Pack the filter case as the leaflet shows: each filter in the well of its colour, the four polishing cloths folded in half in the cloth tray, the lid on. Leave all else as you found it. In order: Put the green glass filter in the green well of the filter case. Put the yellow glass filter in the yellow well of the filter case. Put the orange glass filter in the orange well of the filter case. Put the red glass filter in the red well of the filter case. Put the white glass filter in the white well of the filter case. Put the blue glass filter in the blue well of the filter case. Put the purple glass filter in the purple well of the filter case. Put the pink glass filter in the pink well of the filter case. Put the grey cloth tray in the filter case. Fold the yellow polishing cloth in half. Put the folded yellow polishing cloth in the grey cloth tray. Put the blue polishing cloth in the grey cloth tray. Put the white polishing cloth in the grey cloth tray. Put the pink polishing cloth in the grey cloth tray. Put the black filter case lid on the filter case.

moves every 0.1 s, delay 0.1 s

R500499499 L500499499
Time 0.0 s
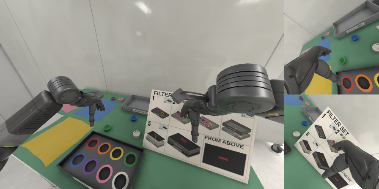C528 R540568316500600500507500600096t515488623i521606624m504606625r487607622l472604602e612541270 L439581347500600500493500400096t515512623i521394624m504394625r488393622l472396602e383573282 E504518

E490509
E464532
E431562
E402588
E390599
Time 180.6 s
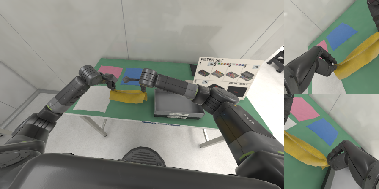C553 R499620354499600501500499600000t517535623i524545624m505539621r490543556l478542551e575582303 L448620358500600502482502402000t518467623i525454624m505460622r490457556l478458551e389599283 E506552

hold
R503495500 L502495500
R504489501 L504489501
R507480503 L507481502
R510475504 L510474504
R515472505 L515471505
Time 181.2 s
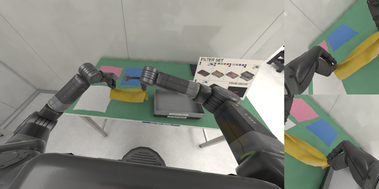C553 R500617355499600501500499600000t517535623i524545624m505539621r490543556l478542551e576580304 L449617358500600502483502402000t518467623i525454624m505460622r490457556l478458551e390598285 E506552

R519473506 L520473506
R526479507 L526479506
R533486507e524490494 L533486507
R537493506e527493491 L537493507
R538497506e528496488 L539497507
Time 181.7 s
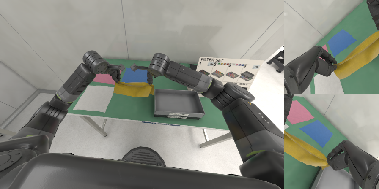C553 R511606358499600501500499600000t517535623i524545624m505539621r490543556l478542551e583575303 L459606362500600501482502402000t518467623i525454624m505460622r490457556l478458551e400596296 E506552

R539499506 L539498506
R539499507 L539499506501500500500
R539499506 L538499506
R539499506 L538499506
R538499506 L538499506
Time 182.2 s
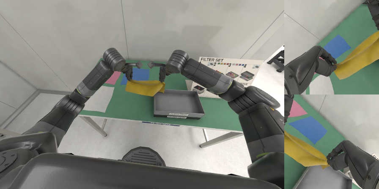C553 R530605362499600501500499600000t517535623i524545624m505539621r490543556l478542551e596574296 L478605366500600502482502402000t518467623i525454624m505460622r490457556l478458551e415596305 E506552

R538499507 L538499506e530494513
R538499507 L537499506
R538499507 L537499507
R537499506500500499500e517494486 L537499506
R537499506e516493486 L538499506
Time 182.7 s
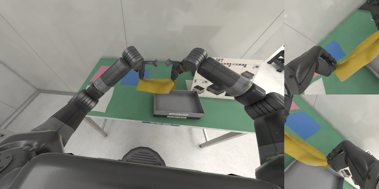C553 R549605366499600501500499600000t517535623i524545624m505539621r490543556l478542551e607573288 L497605369500600502482502402000t518467623i525454624m505460622r490457556l478458551e430593311 E506552

R537498506 L537499506
R537499506 L537500506
R537499507 L537499506
R537499507 L537499506
R535499506 L535500506e531485504
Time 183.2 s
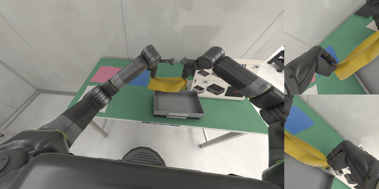C553 R568606369500600500500500600000t517535623i524545624m505539621r490543556l478542551e613571281 L516606373500600502482502402000t518467623i525454624m505460622r490457556l478458551e447589314 E506552

R533501505 L533501506e525479506
R525505504 L525505504e516480506
R517509502 L517509502e509486504
R509514500 L508514500e502493502
R504516498 L504516498e499495502
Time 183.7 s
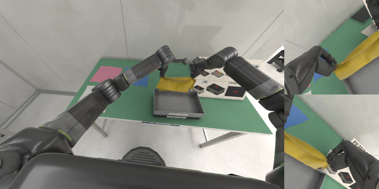C553 R582608372500600500500500600000t517535623i524545624m505539621r490543556l478542551e616570277 L531608376500600502482502402000t518467623i525454624m505460622r490457556l478458551e457581316 E506552

R502516493 L501515494e495497502
R501514489 L500514489e494499502
R500511485 L500511485e494502501
R498508483 L499508482
R498506481 L498507481
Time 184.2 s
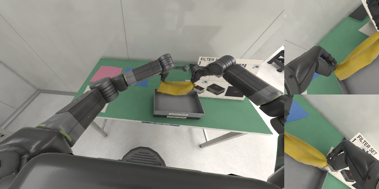C553 R584616369500600501500499600000t517535623i524545624m505539621r490543556l478542551e619573273 L533616373500600502482502402000t518467623i525454624m505460622r490457556l478458551e455580317 E506552

R498506481 L497507481
R498506481 L498507482
R498507482 L498507482
R498507482 L498507481
R499507481 L498507481
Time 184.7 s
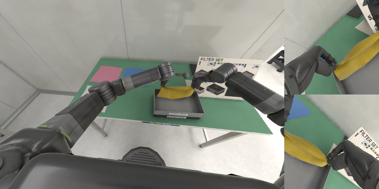C553 R584620360500600501500499600000t517535623i524545624m505539621r490543556l478542551e622574266 L532620364500600502482502402000t518467623i525454624m505460622r490457556l478458551e452585316 E506552

R498506481 L498507481
R498506482 L499506482
R498505484 L498506484
R499504487 L498504488
R499502493 L498502493
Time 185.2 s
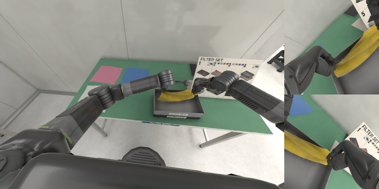C553 R584623352500600501500499600000t517535623i524545624m505539621r490543556l478542551e625574260 L532624355500600502482502402000t518467623i525454624m505460622r490457556l478458551e450589314 E506552

hold
hold
hold
hold
hold
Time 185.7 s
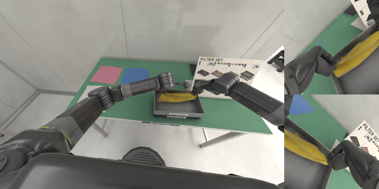C553 R584624350500600501500499600000t517535623i524545624m505539621r490543556l478542551e626574258 L532624354500600502482502402000t518467623i525454624m505460622r490457556l478458551e450590314 E506552

R498498499
R497498499e501496501 L498498499
hold
hold
R499498499
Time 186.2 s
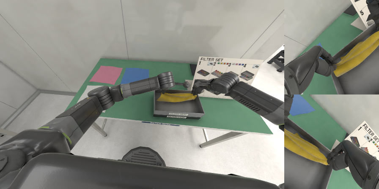C553 R583624350500600501500499600000t517535623i524545624m505539621r490543556l478542551e626572259 L532624354500600502482502402000t518467623i525454624m505460622r490457556l478458551e450590314 E506552

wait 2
R498501496 L498502496
R498504493 L498504493e498501499
R498506489 L498507489e498503498
R498507487 L498507487e498504498
R498508486 L498509486
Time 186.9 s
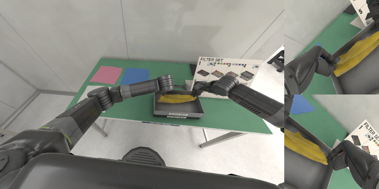C553 R583626347500600501500499600000t517535623i524545624m505539621r490543556l478542551e627573257 L531627351500600502482502402000t518467623i525454624m505460622r490457556l478458551e449591313 E506552

R498509486 L498508486
R498508486 L498508486
R498508486 L498509486
R498509486 L498509487
R498509487 L498509487
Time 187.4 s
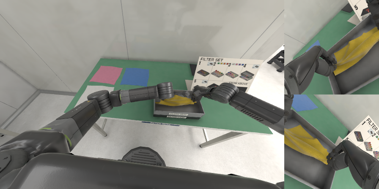C553 R582630341500600501500499600000t517535623i524545624m505539621r490543556l478542551e628573253 L531631345500600502482502402000t518467623i525454624m505460622r490457556l478458551e447594312 E506552

R498509488 L498509488
R498507489 L498508489
R498508490 L498508490
R498507491 L498508490
R498508491 L499507491
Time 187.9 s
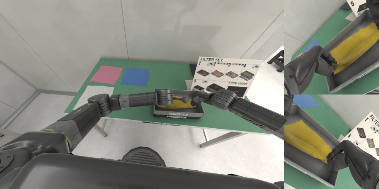C553 R582636336500600501500499600000t517535623i524545624m505539621r490543556l478542551e629573249 L530636339500600502482502402000t518467623i525454624m505460622r490457556l478458551e447598310 E506552

R499507492 L499507492
R499508492 L499508492
R499508492 L498508492
R498507493 L498507493
R498505494 L498506494
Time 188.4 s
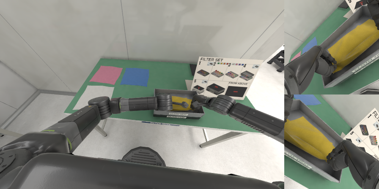C553 R582640332500600501500499600000t517535623i524545624m505539621r490543556l478542551e629573247 L530640335500600502482502402000t518467623i525454624m505460622r490457556l478458551e446601308 E506552

R498503496
hold
hold
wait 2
R499495501 L499496501
R500491503 L500492503
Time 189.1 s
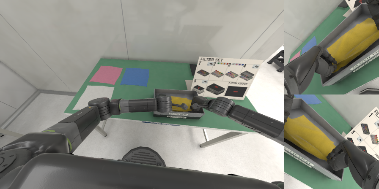C553 R582641331500600501500499600000t517535623i524545624m505539621r490543556l478542551e629574246 L530642334500600502482502402000t518467623i525454624m505460622r490457556l478458551e446602307 E506552

R500486506 L500487506e503491506
R500484508 L500484508
R499483509 L499482509
R500483508 L499483508
R500482508 L500483508
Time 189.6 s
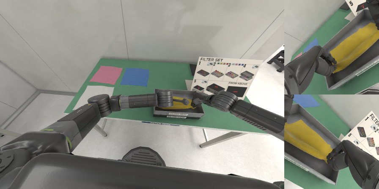C553 R582635334500600500500500600000t517535623i524545624m505539621r490543556l478542551e629573248 L530635338500600502482502402000t518467623i525454624m505460622r490457556l478458551e446599309 E506552

R500482508 L500483508
R500483509 L500483508
R501483509 L499483509
R501484510 L499483510
R501484511 L499484511
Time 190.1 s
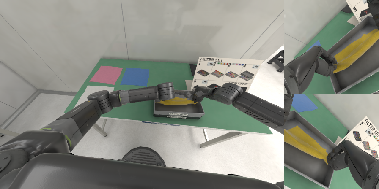C553 R583627339500600501500499600000t517535623i524545624m505539621r490543556l478542551e629571250 L531627343500600502482502402000t518467623i525454624m505460622r490457556l478458551e448595312 E506552

R500485511 L499485511
R501485512 L499486512
R501486512 L499487512
R501486513 L499486513e502488506
R501487513t502522491 L499487513
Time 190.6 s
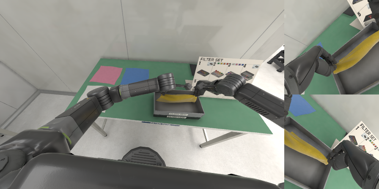C553 R583620345500600500500500600000t516537622i524545624m505537620r490543556l478542551e628571254 L531621349500600502482502402000t518467623i525454624m505460622r490457556l478458551e449591314 E506552

R501487513 L498487513
R501487512 L498487513
R501486513 L499486513
R501486513 L499487513
R501487513 L499487513
